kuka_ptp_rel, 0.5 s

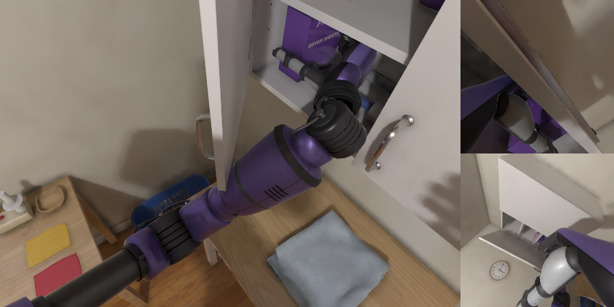R joints 61 36 -20 137 -102 54 -62, 487 -35 1723, -27 96 11, 96 28 -6, 168, tips 26 -18 216, 37 182 218, 7 183 219, -22 184 213, -49 181 180. L joints 59 14 -20 83 -37 -72 -46, 1023 588 1516, 23 97 0, -97 23 0, 168, tips 26 19 216, 37 -183 218, 7 -183 219, -22 -184 213, -49 -181 180. Torso joints 641. Camera 448 161 1919, 35 51 -79, 81 -58 -1

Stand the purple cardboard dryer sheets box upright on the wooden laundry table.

R: PTP_REL {A1 -0.04, A2 0.02, A3 0.02, A4 -0.03, A5 0.04, A6 -0.02, A7 -0.06}
L: PTP_REL {A1 -0.02, A2 0.05, A3 0.03, A4 0.28, A5 0.10, A6 -0.17, A7 -0.19}
